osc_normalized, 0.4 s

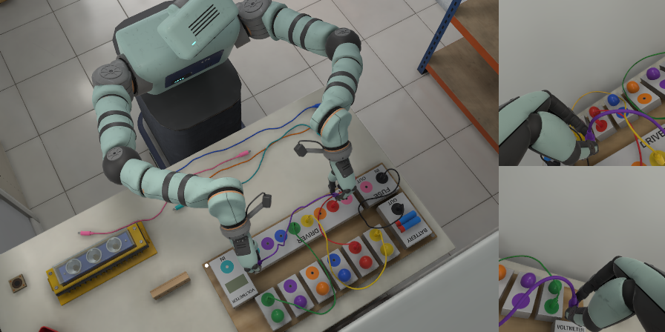R 769 -138 1020, 17 22 -96, 90 -43 6, 2, tips 12 28 104, 13 47 106, 6 38 53. L 722 106 1030, 7 -18 -98, -99 -13 -4, 1, tips 12 -29 105, 13 -48 105, 6 -38 53. Base. Camera 982 -268 2180, -34 19 -92, 50 86 -1

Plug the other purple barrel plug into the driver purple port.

[0.309, 0.149, -0.249, 0.380, -0.122, -0.056, 1.00, 0.000, 0.000, 0.000, 0.000, 0.000, 0.000, 0.000, 0.000, 0.000, 0.287, -0.103, -0.068, -0.404, -0.015, 0.021, 0.99, 0.000, 0.000, 0.000, 0.000, 0.000, 0.000, 0.000, 0.000, 0.000, 0.000, 0.000, 0.000]
